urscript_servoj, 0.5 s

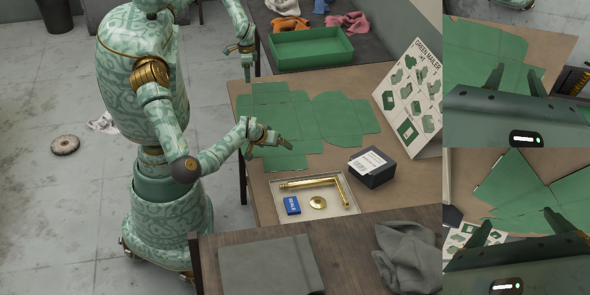R joints 34 56 -51 118 60 -59 7, 473 -197 70, 50 40 -77, -81 51 -27, 110. L joints 108 51 -125 121 103 -69 89, 397 216 107, 1 -9 -100, 0 100 -9, 50. Torso joints 337. Base. Camera 311 -1563 1282, -2 75 -66, 100 -3 -6
servoj([0.5874, 0.9723, -0.8847, 2.0622, 1.0459, -1.0282, 0.1269]) # right
rq_move(0) # right
servoj([1.8925, 0.8821, -2.1775, 2.1164, 1.7950, -1.2129, 1.5549]) # left
rq_move(138) # left
set_torso([0.337])
set_base([0.000, 0.000, 0.0000])

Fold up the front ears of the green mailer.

servoj([0.7637, 0.8921, -0.9855, 2.0624, 1.3756, -1.4332, 0.8042]) # right
servoj([1.8915, 0.8820, -2.1774, 2.1156, 1.7947, -1.2121, 1.5539]) # left
set_base([0.000, 0.000, 0.0001])
